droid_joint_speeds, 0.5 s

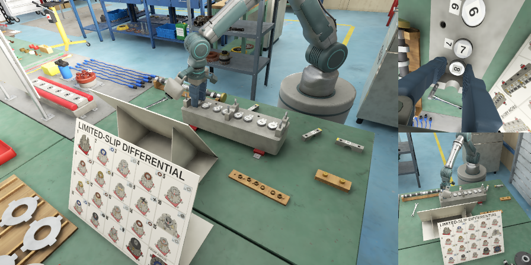R joints 38 32 93 -7 51 56, 490 -390 100, 0 -12 -99, 100 1 0, 38. Torso joints 83. Base. Camera 1151 114 633, -61 -46 -64, -56 83 -7

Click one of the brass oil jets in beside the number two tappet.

[-0.04, -0.14, -0.06, 0.02, 0.20, 0.01, 0.58, 0.000, 0.000, 0.000, 0.000]
